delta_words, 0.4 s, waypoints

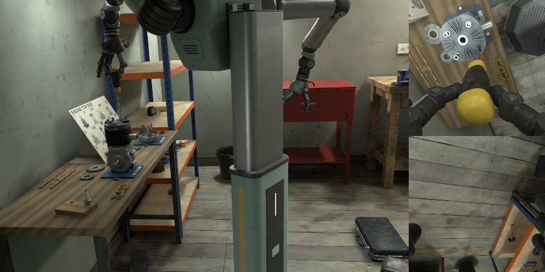R 419 394 1838, -23 96 13, -96 -21 -18, 117, tips 0 -68 145, 23 67 147, 0 67 147, -23 67 147. L -371 155 1562, -1 100 0, 83 1 -56, 24, tips 0 21 144, 23 -82 144, 0 -21 146, -23 -77 145. Base. Camera 596, -1 27 96, 100 5 0

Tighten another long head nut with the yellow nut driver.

R right 0 open 1t500499500i500499500m500500500r500499500 L down 2 ccw 1 open 1t500501500i500500500m500499500r500500500 B500500500
